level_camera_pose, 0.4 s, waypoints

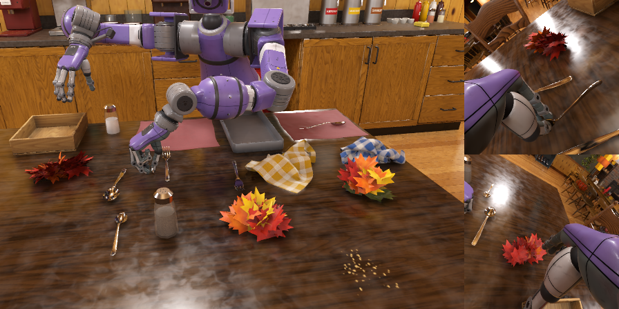R -456 308 1055, 0 100 0, -26 0 -97, 96, tips 15 -12 123, 21 106 124, 4 106 125, -13 107 122. L -234 471 878, 0 100 0, 97 0 26, 0, tips 15 -33 123, 24 -46 124, 5 -48 124, -10 -43 56. Base. Camera 1258, 0 44 90, 100 0 0
R386577514500600500474500403096t500500500i500500500m500500500r500500500 L441618469500600500597500526000t500500500i500500500m500500500r500500500 B500500500

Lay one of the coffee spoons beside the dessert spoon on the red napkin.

L442612470500600500597500526000t502485495i497507496m500505498
